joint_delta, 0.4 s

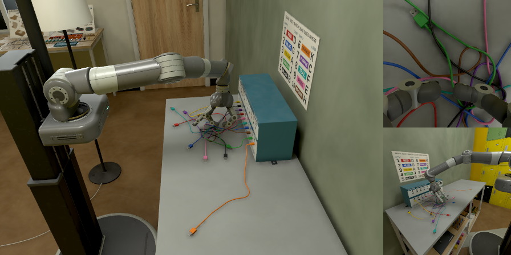R joints 3 81 60 67 137 -98 99, 656 232 59, -7 -25 -97, -98 19 3, 13, tips 0 -20 158, 30 125 157, 0 17 160, -30 122 159. Torso joints 889. Base. Camera 510 -1015 893, 0 83 -55, 100 -4 -5

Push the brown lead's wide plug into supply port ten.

R532517500555435536459500t500500500i500500500m500500500r500503497
